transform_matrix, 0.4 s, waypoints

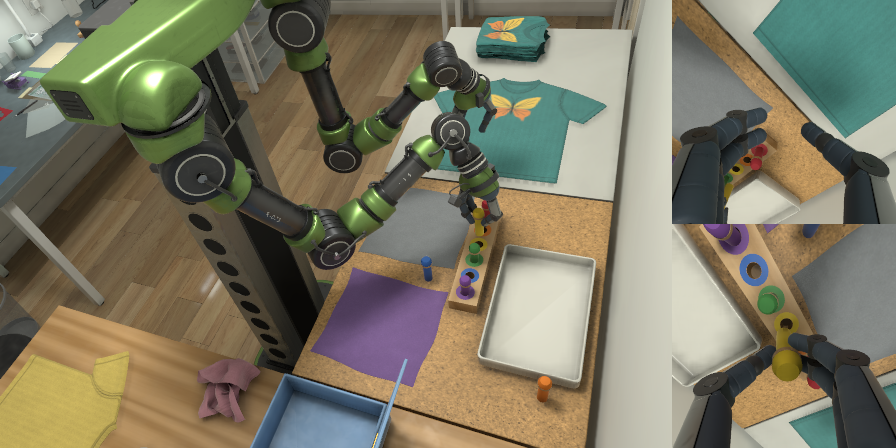R 479 103 135, 0 -1 -100, -91 42 -1, 10, tips 0 -14 145, 12 13 147, -12 13 147. L 411 342 182, 0 0 -100, 74 67 0, 34, tips 0 26 145, 12 -25 147, -12 -25 147. Camera 664 -714 1096, -39 56 -73, 91 37 -20
right matrix: -0.418 -0.908 0.003 0.479 -0.908 0.418 -0.007 0.103 0.005 -0.005 -1.000 0.135; gripper: 0.010; thumb: 0.000 -0.014 0.145; index: 0.012 0.013 0.147; middle: -0.012 0.013 0.147
left matrix: -0.667 0.745 -0.002 0.411 0.745 0.667 0.001 0.342 0.002 -0.001 -1.000 0.182; gripper: 0.034; thumb: 0.000 0.026 0.145; index: 0.012 -0.025 0.147; middle: -0.012 -0.025 0.147

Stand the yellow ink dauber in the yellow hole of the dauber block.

right matrix: -0.418 -0.908 0.002 0.478 -0.908 0.418 0.000 0.105 -0.001 -0.002 -1.000 0.101; gripper: 0.000; thumb: 0.000 -0.005 0.142; index: 0.012 0.005 0.144; middle: -0.012 0.004 0.144
left matrix: -0.667 0.745 -0.002 0.411 0.745 0.667 0.002 0.342 0.003 0.000 -1.000 0.182; gripper: 0.035; thumb: 0.000 0.027 0.145; index: 0.012 -0.026 0.147
